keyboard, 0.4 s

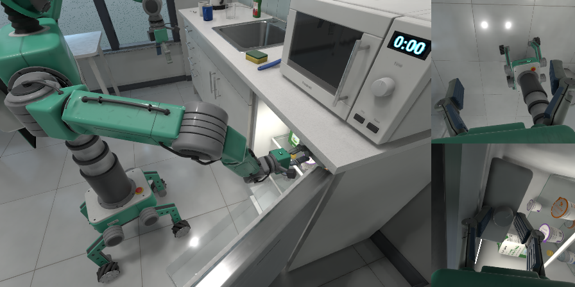R 296 553 520, 95 0 31, 2 100 -8, 38. L -260 369 987, 0 100 0, 53 0 -85, 116. Base. Camera 1325, -4 68 73, 100 5 0

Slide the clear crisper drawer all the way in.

R> a34 f8 w5 k5 q2 j1
